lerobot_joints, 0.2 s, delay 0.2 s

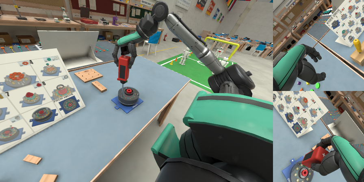R joints 109 95 -69 115 104 -79 -2, 436 -371 1059, -1 0 -100, 91 42 -1, 36, tips 16 20 124, 25 70 125, 8 71 126, -10 43 56, -22 42 51. L joints 107 112 -58 115 115 -78 -10, 372 433 1120, 17 -6 -98, -92 34 -18, 40, tips 15 -19 125, 23 -75 126, 6 -74 125, -10 -41 66, -21 -39 60. Torso joints 183. Base. Head -50 31. Camera 146 -69 1240, 43 -66 -61, -76 -64 16
{"right_j1.pos": 109.4, "right_j2.pos": 95.0, "right_j3.pos": -69.3, "right_j4.pos": 114.9, "right_j5.pos": 103.7, "right_j6.pos": -79.5, "right_j7.pos": -2.3, "right_grip.pos": 37, "right_thumb_x.pos": 16.3, "right_thumb_y.pos": 19.9, "right_thumb_z.pos": 124.4, "right_index_x.pos": 25.0, "right_index_y.pos": 70.2, "right_index_z.pos": 125.1, "right_middle_x.pos": 7.7, "right_middle_y.pos": 70.7, "right_middle_z.pos": 125.5, "right_ring_x.pos": -10.0, "right_ring_y.pos": 43.3, "right_ring_z.pos": 55.6, "right_little_x.pos": -22.1, "right_little_y.pos": 42.2, "right_little_z.pos": 50.8, "left_j1.pos": 107.1, "left_j2.pos": 112.1, "left_j3.pos": -57.7, "left_j4.pos": 115.4, "left_j5.pos": 115.2, "left_j6.pos": -77.7, "left_j7.pos": -10.4, "left_grip.pos": 42, "left_thumb_x.pos": 14.7, "left_thumb_y.pos": -19.2, "left_thumb_z.pos": 124.5, "left_index_x.pos": 23.3, "left_index_y.pos": -74.7, "left_index_z.pos": 125.7, "left_middle_x.pos": 5.9, "left_middle_y.pos": -74.2, "left_middle_z.pos": 125.2, "left_ring_x.pos": -9.7, "left_ring_y.pos": -40.6, "left_ring_z.pos": 65.8, "left_little_x.pos": -20.9, "left_little_y.pos": -38.7, "left_little_z.pos": 59.8, "t1.pos": 182.9, "forward.pos": 0.0, "left.pos": 0.0, "turn_left.pos": 0.0, "pan.pos": -50.5, "tilt.pos": 30.5}

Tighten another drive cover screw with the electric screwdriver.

{"right_j1.pos": 109.1, "right_j2.pos": 95.2, "right_j3.pos": -69.7, "right_j4.pos": 114.9, "right_j5.pos": 103.7, "right_j6.pos": -79.1, "right_j7.pos": -2.4, "right_grip.pos": 21, "right_thumb_x.pos": 21.4, "right_thumb_y.pos": 61.0, "right_thumb_z.pos": 109.3, "right_index_x.pos": 22.0, "right_index_y.pos": 49.9, "right_index_z.pos": 119.0, "right_middle_x.pos": 5.8, "right_middle_y.pos": 50.2, "right_middle_z.pos": 117.7, "right_ring_x.pos": -10.1, "right_ring_y.pos": 43.5, "right_ring_z.pos": 55.4, "right_little_x.pos": -21.7, "right_little_y.pos": 42.3, "right_little_z.pos": 50.8, "left_j1.pos": 107.0, "left_j2.pos": 111.9, "left_j3.pos": -57.6, "left_j4.pos": 115.4, "left_j5.pos": 115.1, "left_j6.pos": -77.7, "left_j7.pos": -10.3, "left_grip.pos": 42, "left_thumb_x.pos": 14.8, "left_thumb_y.pos": -19.2, "left_thumb_z.pos": 124.5, "left_index_x.pos": 23.2, "left_index_y.pos": -74.8, "left_index_z.pos": 125.6, "left_middle_x.pos": 5.4, "left_middle_y.pos": -74.0, "left_middle_z.pos": 125.1, "left_ring_x.pos": -9.7, "left_ring_y.pos": -40.7, "left_ring_z.pos": 65.6, "left_little_x.pos": -20.7, "left_little_y.pos": -38.6, "left_little_z.pos": 59.8, "t1.pos": 182.7, "forward.pos": -0.1, "left.pos": 0.1, "turn_left.pos": 0.0, "pan.pos": -50.4, "tilt.pos": 30.5}
